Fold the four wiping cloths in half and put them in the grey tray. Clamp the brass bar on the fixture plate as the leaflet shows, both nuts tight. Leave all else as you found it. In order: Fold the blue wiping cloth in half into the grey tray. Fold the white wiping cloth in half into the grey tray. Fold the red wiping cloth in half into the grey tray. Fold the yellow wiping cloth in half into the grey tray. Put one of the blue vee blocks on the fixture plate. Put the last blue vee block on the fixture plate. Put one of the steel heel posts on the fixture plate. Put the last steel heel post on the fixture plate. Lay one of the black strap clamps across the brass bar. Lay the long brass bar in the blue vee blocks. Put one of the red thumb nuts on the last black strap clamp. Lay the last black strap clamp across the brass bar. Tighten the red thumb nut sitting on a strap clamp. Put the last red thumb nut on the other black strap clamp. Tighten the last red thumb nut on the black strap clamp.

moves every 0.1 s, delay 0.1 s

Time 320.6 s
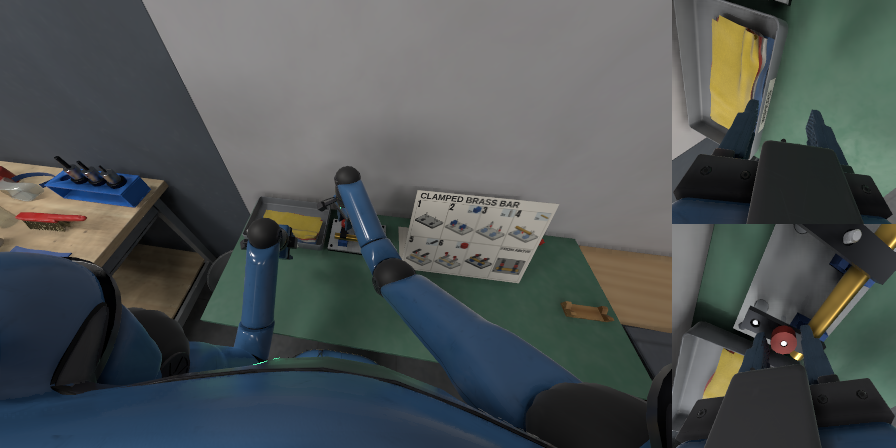C555 R510674372500600500560500420039e535624297 L462663341505593537495537407058e450653253 E509554

R500500500500448500500
R500500500500448500500
R500500500500449500500
R500499500500450500500
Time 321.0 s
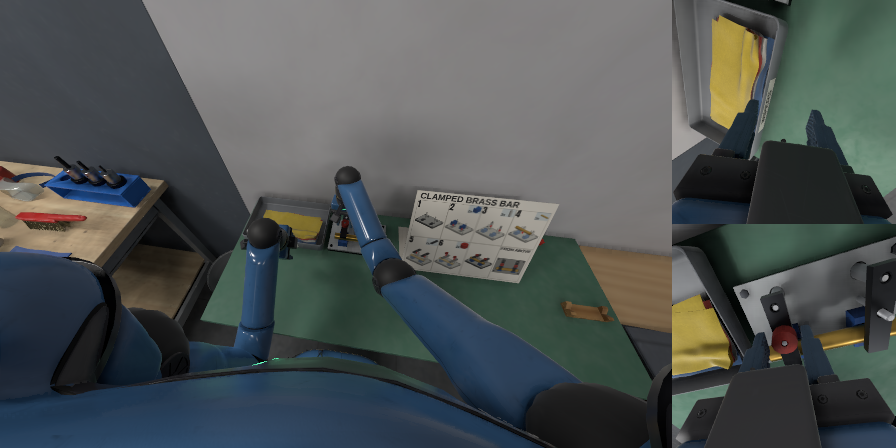C555 R510674372500600500599500485039e535624297 L462663341505593537495537407058e450653253 E509554

R500499500500459500500
R500500499500471500500
R500500499500485500500
R500500500500495500500
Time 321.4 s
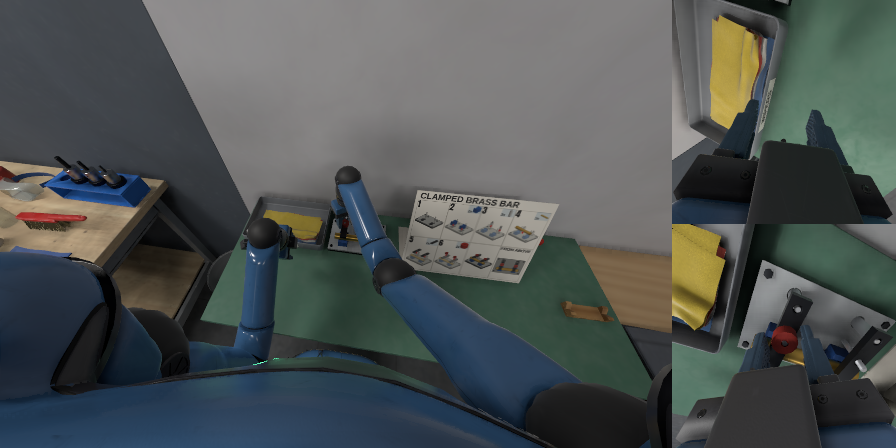C555 R510674372500600500589500545039e535624297 L462663341505593537495537407058e450653253 E509554

hold
hold
R500499500500500500461
hold
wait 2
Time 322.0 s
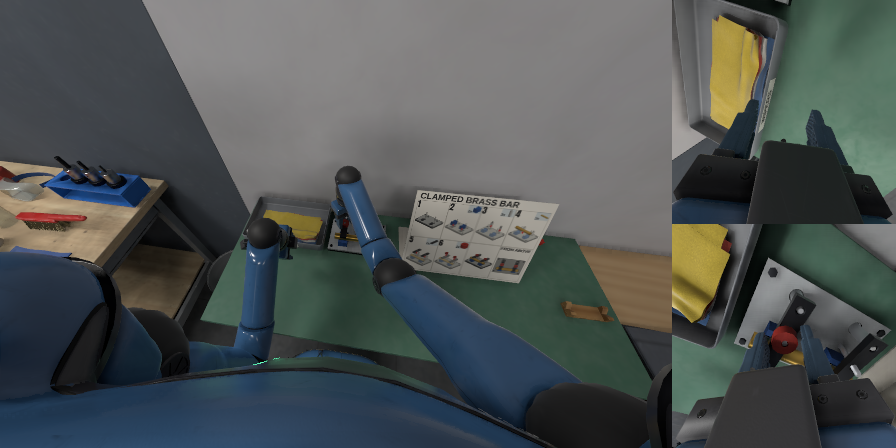C555 R510674373500600500587500549039e535624297 L462663341505593537495537407058e450653253 E509554

hold
R500500499
hold
hold
R500500499500515500500
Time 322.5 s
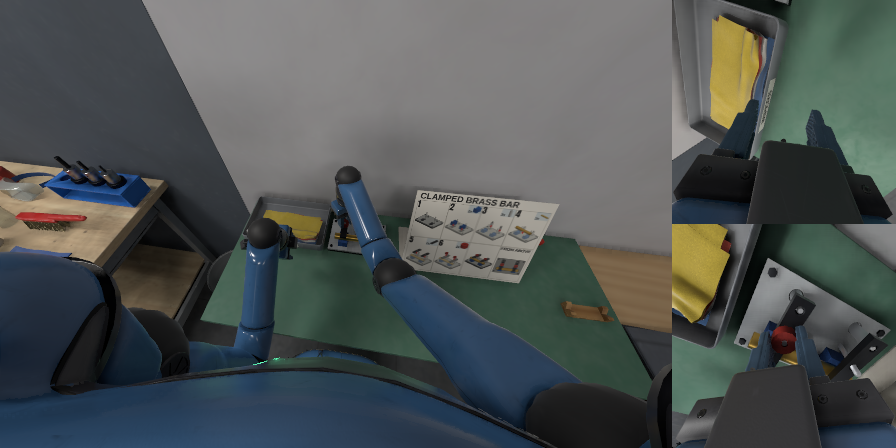C555 R510674372500600500587500549028e535624297 L462663341505593537495537407058e450653253 E509554

R500500499500529500500
R500500499500534500500
R500500499500532500500
R500500499500520500500
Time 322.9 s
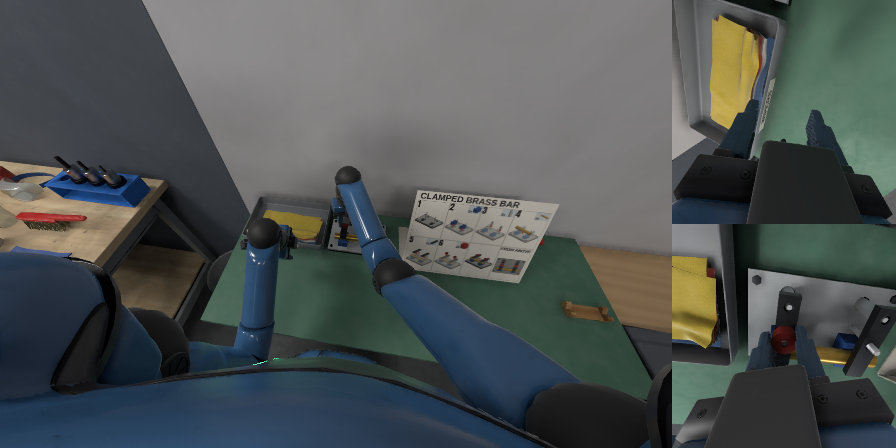C555 R510674372500600500599500510028e535624297 L462664341505593537495537407058e450653253 E509554

hold
hold
hold
R500500499500514500500
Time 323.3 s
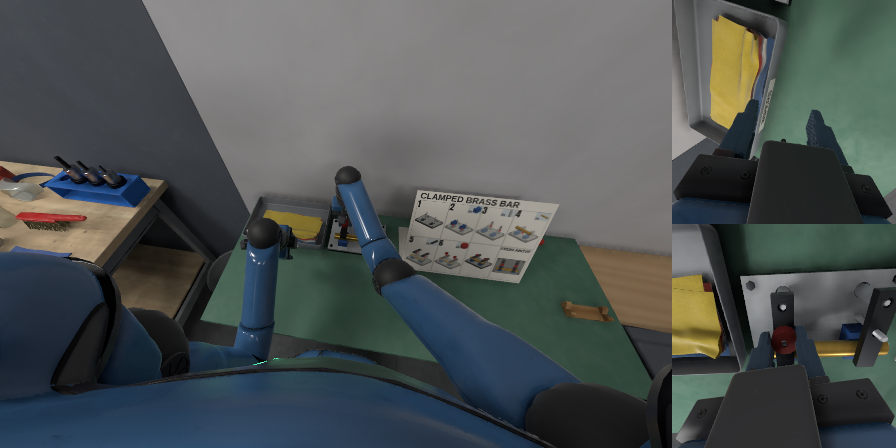C555 R510674372500600500600500499028e535624297 L462664341505593537495537407058e450653253 E509554

R500500499500529500500
R500500499500534500500
R500500499500532500500
R500500499500520500500
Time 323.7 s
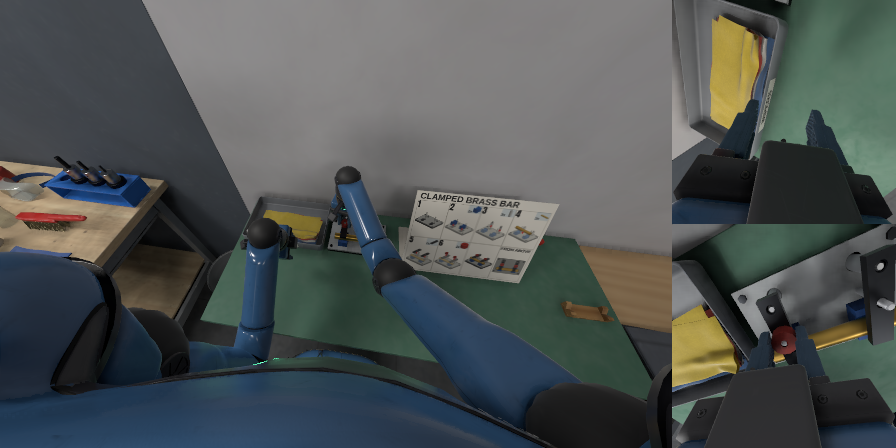C555 R510674373500600501591500459028e535624297 L462664341505593537495537407058e450653253 E509554

hold
hold
R500500499500514500500
R500500499500529500500
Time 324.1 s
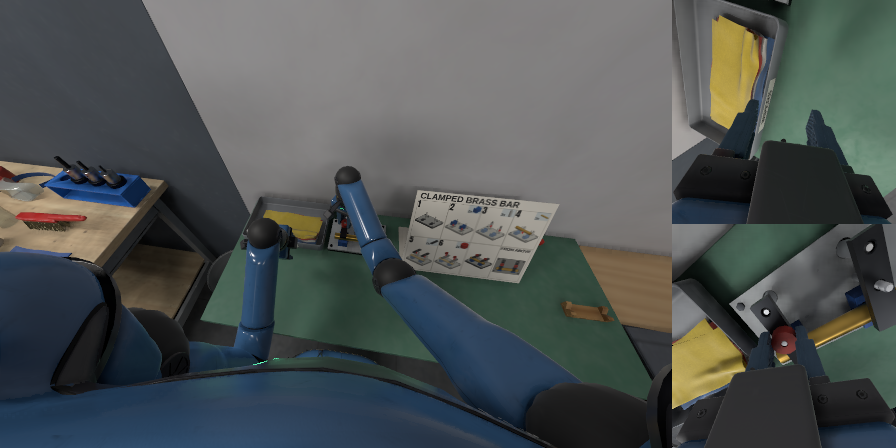C555 R510674372500600501584500446028e535624297 L462663341505593537495537407058e450653253 E509554

R500500499500534500500
R500500499500532500500
R500500499500520500500
hold
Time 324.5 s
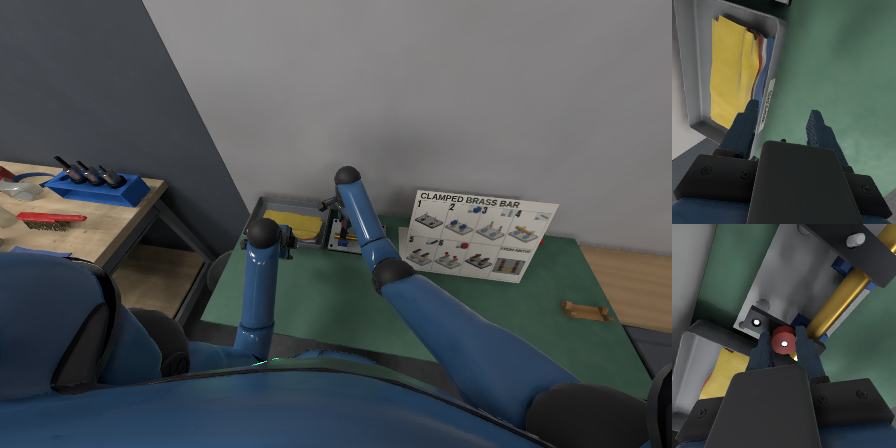C555 R510674372500600500551500414028e535624297 L462663341505593537495537407058e450653253 E509554

hold
R500500499500514500500
R500500499500528500500
R500500499500534500500
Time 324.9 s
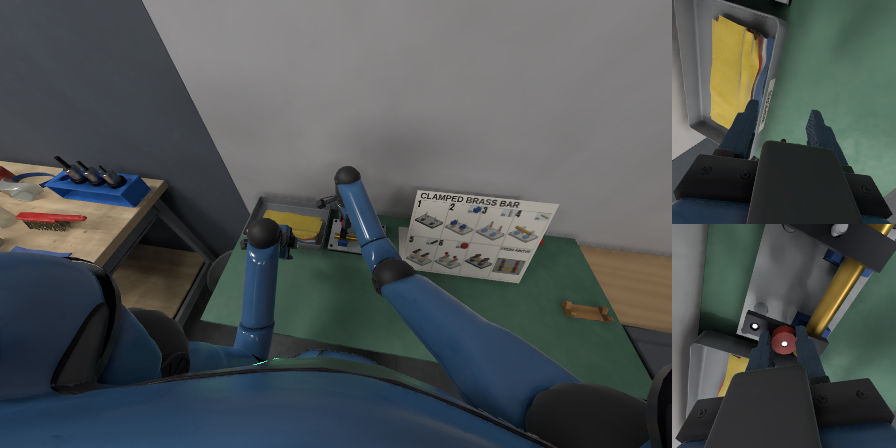C555 R510674372501600500535500406028e535624297 L462663341505593537495537407058e450653253 E509554

R500500499500532500500
R500500499500520500500
hold
hold
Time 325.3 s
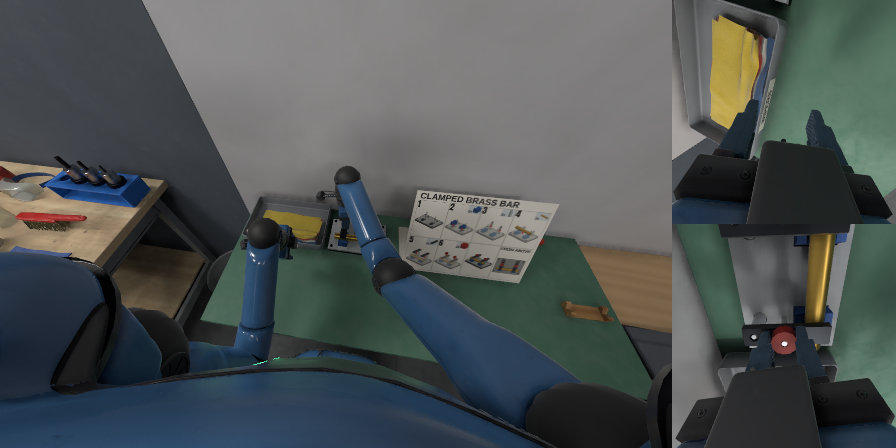C555 R510674372501600500499500400028e535623297 L462663341505593537495537407058e450653253 E509554

hold
R500499499500515501500
R500499499500530501500
R500499499500534500500
